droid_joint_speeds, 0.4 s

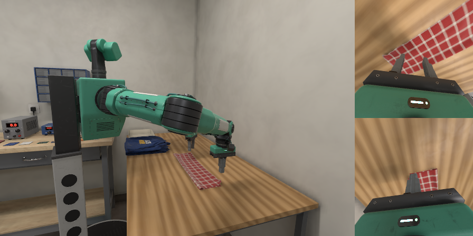R joints 76 80 -92 104 -96 75 -47, 494 -506 110, 0 0 -100, -95 30 0, 0. L joints 84 -3 -104 66 90 -75 10, 607 -125 87, 0 1 -100, -87 -49 0, 50. Torso joints 679. Base. Camera -98 -1018 477, 54 83 -15, 84 -55 1

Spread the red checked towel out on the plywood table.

[0.00, 0.00, 0.00, 0.00, 0.00, 0.00, 0.00, 1.00, -0.04, -0.16, 0.01, -0.04, -0.06, -0.02, 0.82, 0.55, -0.002, 0.000, 0.000, 0.000]
